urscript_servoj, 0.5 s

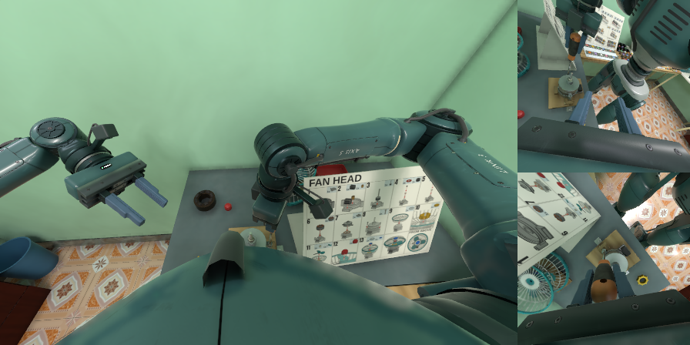R joints 80 29 -84 131 -95 98 44, 289 -72 1000, -1 -3 -100, -84 54 -1, 33. L joints 56 63 -57 109 138 -91 -67, 308 175 1072, -55 -69 -48, -83 50 24, 42. Torso joints 445. Base. Head -8 48. Camera 107 -11 1371, 66 -9 -74, -14 -99 0
servoj([1.4006, 0.5124, -1.4587, 2.2836, -1.6519, 1.7118, 0.7633]) # right
rq_move(179) # right
servoj([0.9813, 1.1046, -1.0018, 1.9056, 2.4151, -1.5902, -1.1755]) # left
rq_move(157) # left
set_torso([0.445])
set_base([0.000, 0.000, 0.0000])
set_head([-0.1413, 0.8362])

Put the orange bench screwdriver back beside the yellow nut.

servoj([1.3874, 0.5244, -1.4570, 2.2843, -1.6599, 1.7067, 0.8840]) # right
rq_move(254) # right
servoj([0.9814, 1.1034, -1.0023, 1.9042, 2.4145, -1.5905, -1.1755]) # left
set_base([0.000, 0.000, -0.0001])
